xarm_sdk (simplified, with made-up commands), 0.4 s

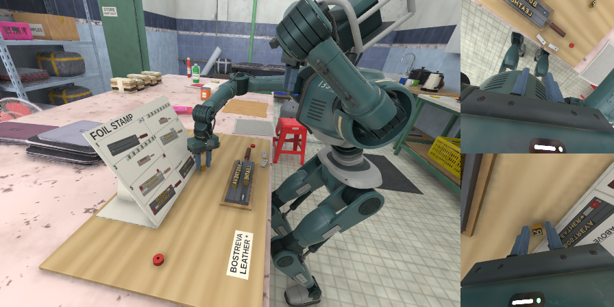R 507 17 41, 0 0 -100, 85 53 0, 32. L 208 -26 348, 0 -1 -100, 7 -100 1, 32. Base. Camera 478 714 480, -9 -87 -48, -100 7 6
right.set_servo_cartesian([507.2, 16.5, 40.6, 179.8, -0.2, 121.9])
right.set_gripper_position(248)
left.set_servo_cartesian([207.9, -26.1, 348.0, 179.5, -0.1, 4.2])
left.set_gripper_position(248)
base.move(0.0, 0.0, 0.0)

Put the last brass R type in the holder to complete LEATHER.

right.set_servo_cartesian([507.2, 16.5, 36.6, 179.7, -0.2, 121.9])
left.set_servo_cartesian([208.0, -25.9, 348.0, 179.6, 0.0, 4.3])
base.move(0.2, 0.1, 0.0)
